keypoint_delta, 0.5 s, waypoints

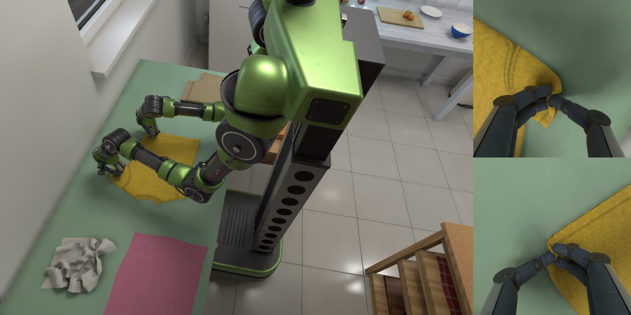R -305 1033 834, 0 100 0, 79 0 -62, 0, tips 0 -5 138, 12 9 142, -12 9 142. L -416 1033 617, 0 100 0, -100 0 7, 0, tips 0 5 138, 12 -10 142, -12 -10 142. Base. Camera 1190, 8 82 57, 100 -9 0

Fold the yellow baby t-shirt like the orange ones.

R506500496499500500499500500t500511496i500487497m500487497 L507500499t500488496i500513496m500512496 B500500500
